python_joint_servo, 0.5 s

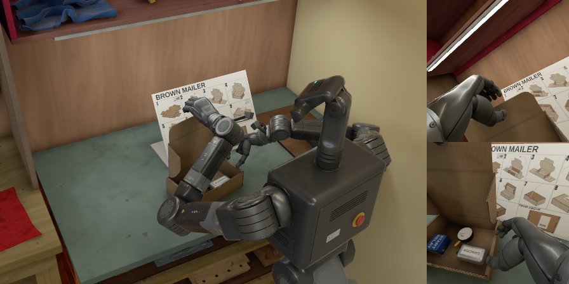R joints 50 49 -60 113 49 -53 75, 482 -105 935, -2 58 -82, 100 -4 -5, 52, tips 18 13 125, 23 80 126, 6 80 125, -10 41 66, -21 39 59. L joints 55 12 -51 114 -13 -84 58, 556 6 1143, 71 -12 -69, -70 -6 -71, 32, tips 15 -23 125, 21 -70 125, 4 -70 125, -12 -70 122, -28 -72 109. Torso joints 326. Base. Camera -618 865 2097, 63 -50 -59, -60 -80 3
right.servo_j([0.870, 0.859, -1.044, 1.967, 0.847, -0.917, 1.308])
right.gripper.move(0.052)
right.move_thumb(0.018, 0.013, 0.125)
right.move_index(0.023, 0.080, 0.126)
right.move_middle(0.006, 0.080, 0.125)
right.move_ring(-0.010, 0.041, 0.066)
right.move_little(-0.021, 0.039, 0.059)
left.servo_j([0.953, 0.211, -0.886, 1.989, -0.229, -1.460, 1.007])
left.gripper.move(0.032)
left.move_thumb(0.015, -0.023, 0.125)
left.move_index(0.021, -0.070, 0.125)
left.move_middle(0.004, -0.070, 0.125)
left.move_ring(-0.012, -0.070, 0.122)
left.move_little(-0.028, -0.072, 0.109)
torso.move(0.326)
base.move(0.000, 0.000, 0.000)

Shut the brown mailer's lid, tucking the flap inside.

right.servo_j([0.855, 0.857, -1.051, 1.964, 0.817, -0.907, 1.312])
right.gripper.move(0.050)
right.move_thumb(0.006, 0.015, 0.124)
right.move_index(0.024, 0.080, 0.125)
right.move_ring(-0.010, 0.040, 0.065)
left.servo_j([0.910, 0.227, -0.911, 1.983, -0.268, -1.423, 1.039])
left.gripper.move(0.015)
left.move_thumb(0.015, -0.033, 0.125)
left.move_index(0.021, -0.061, 0.125)
left.move_middle(0.004, -0.061, 0.125)
left.move_ring(-0.012, -0.061, 0.122)
left.move_little(-0.028, -0.062, 0.110)
